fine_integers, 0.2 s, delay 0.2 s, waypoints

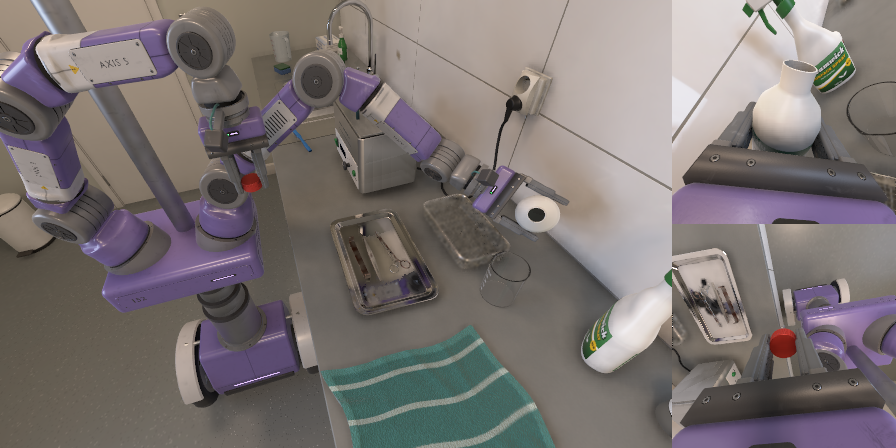R 216 245 277, -1 0 -100, 1 -100 0, 34. L 372 768 157, 76 60 -27, 17 -58 -80, 72. Camera 696 304 598, -70 12 -70, 25 96 -8
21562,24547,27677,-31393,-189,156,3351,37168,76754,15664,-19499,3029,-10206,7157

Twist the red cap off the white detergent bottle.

21612,24576,27671,-31407,-275,170,0,37555,76329,12373,-18248,5006,-7701,6309
